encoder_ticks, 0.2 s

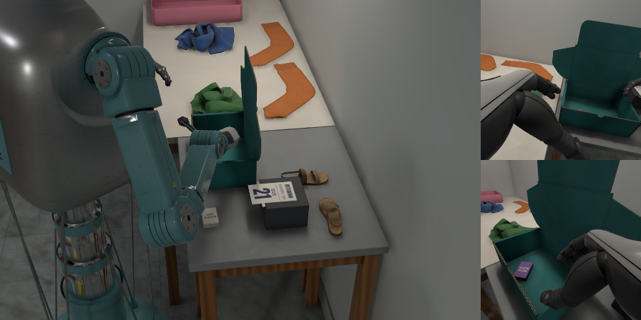R joints -14 36 -22 125 18 -40 58, 355 -137 132, 13 62 -78, 99 -13 6, 55, tips 16 12 124, 21 81 125, 4 83 125. L joints -2 48 -19 123 67 -42 33, 361 142 200, -13 -73 -67, -99 17 0, 96, tips 15 12 123, 21 -106 124, 4 -106 125. Torso joints 425. Base. Camera -546 -1157 1119, 56 57 -60, 72 -70 0
1890,2453,1803,3471,2257,1598,2711,55,16,12,124,21,81,125,4,83,125,2022,2598,1837,3445,2810,1575,2420,96,15,12,123,21,-106,124,4,-106,125,425,0,0,2048

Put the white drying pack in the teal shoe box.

1716,2459,1912,3496,2212,1707,2744,54,16,12,124,21,82,125,4,81,125,2022,2598,1837,3445,2809,1575,2421,96,15,12,123,21,-106,124,4,-106,125,425,0,0,2048
